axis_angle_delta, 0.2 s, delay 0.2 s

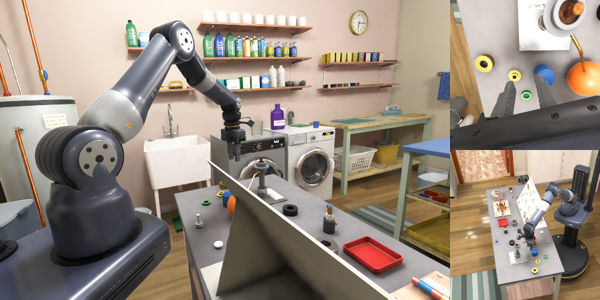R 624 -75 979, 0 0 -100, -51 -86 0, 33. Base. Camera -183 -409 1216, 88 41 -23, 41 -91 -7

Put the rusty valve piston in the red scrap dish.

position: 1.7 -8.5 3.2; rotation: 0.02 0.03 -1.00 5.1
